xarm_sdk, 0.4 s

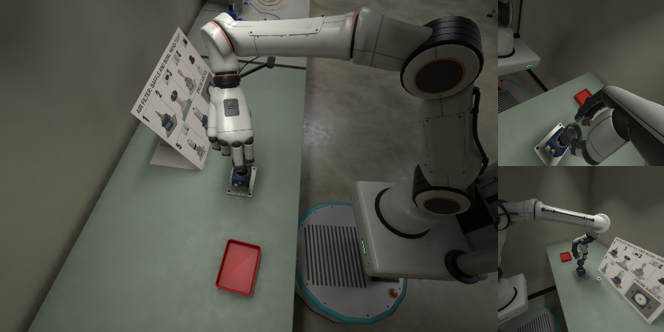R 578 -88 164, 0 1 -100, -19 98 1, 41, tips 21 36 176, 34 98 178, 9 99 178, -15 61 79, -31 59 72. Base. Camera 543 300 722, 2 -53 -85, -100 -5 1
arm.set_servo_cartesian([577.8, -88.3, 163.5, 179.4, -0.1, -169.2])
arm.set_gripper_position(255)
arm.move_thumb(20.8, 36.1, 176.2)
arm.move_index(33.8, 97.7, 177.8)
arm.move_middle(8.8, 99.0, 178.2)
arm.move_ring(-14.7, 61.2, 79.4)
arm.move_little(-31.0, 59.2, 72.3)
base.move(0.0, 0.0, 0.0)

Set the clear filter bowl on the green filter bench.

arm.set_servo_cartesian([595.7, -57.9, 189.6, 179.6, -0.4, -181.1])
arm.set_gripper_position(165)
arm.move_thumb(22.2, 53.8, 171.7)
arm.move_index(32.7, 90.1, 176.2)
arm.move_middle(8.7, 87.6, 174.4)
arm.move_ring(-15.0, 61.7, 79.0)
arm.move_little(-30.3, 59.1, 72.3)
base.move(-0.2, 0.0, 0.0)
